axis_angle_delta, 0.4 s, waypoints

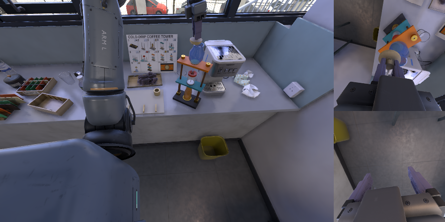R 530 -256 947, 0 0 -100, 0 -100 0, 94. L 411 644 1492, 23 -1 -97, 1 100 -1, 21. Base. Head 81 55. Camera 172 71 1717, 9 57 -82, 99 -16 0

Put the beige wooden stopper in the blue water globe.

right position: 0.0 0.0 0.0; rotation: 0.99 0.15 -0.08 0.1
left position: 3.8 4.0 -0.9; rotation: 0.81 -0.59 0.00 0.3; gripper: 0.9
base: 0.0 0.0 0.0
head: -0.1 0.0
